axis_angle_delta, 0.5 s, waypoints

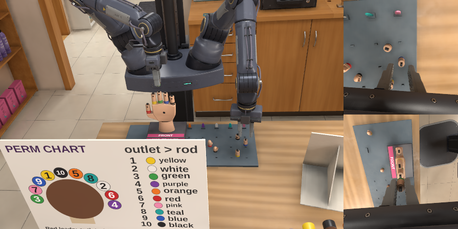R 408 -52 1063, 0 0 -100, -99 11 0, 15. L 518 267 868, -1 0 -100, 26 97 0, 28. Camera 1580 64 1737, -81 -5 -58, 0 100 -9

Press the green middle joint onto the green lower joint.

right position: 0.1 0.0 -2.4; gripper: 0.0
left position: 0.0 0.1 -3.5; rotation: -0.06 -0.11 -0.99 2.5
